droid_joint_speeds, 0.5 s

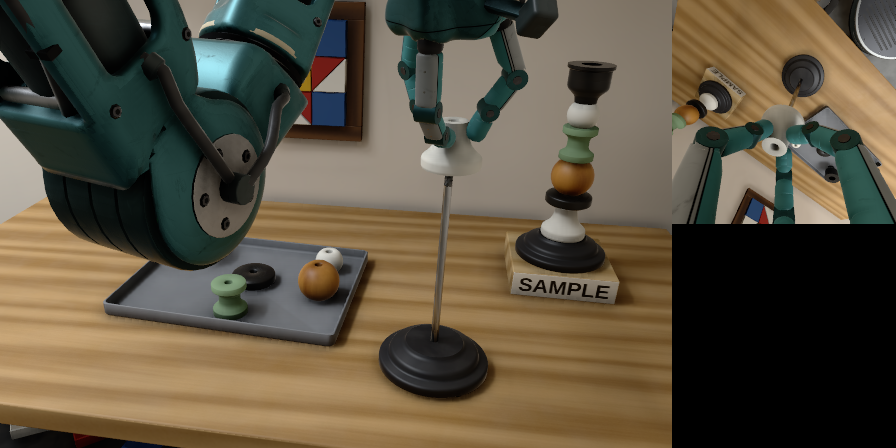R joints 10 21 119 -35 -100 -134, 507 -137 1113, 26 -5 -97, -32 94 -13, 21, tips 0 -22 152, 10 6 148, -20 11 152. Torso joints 817. Base. Camera -19 -210 1249, 87 30 -40, 33 -95 1

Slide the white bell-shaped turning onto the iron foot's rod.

[0.00, -0.04, -0.03, 0.00, 0.05, 0.04, 0.96, 0.000, 0.000, 0.000, 0.000, 0.000, 0.000, 0.000, 0.000, 0.000, 0.000, 0.000, 0.000, 0.000]
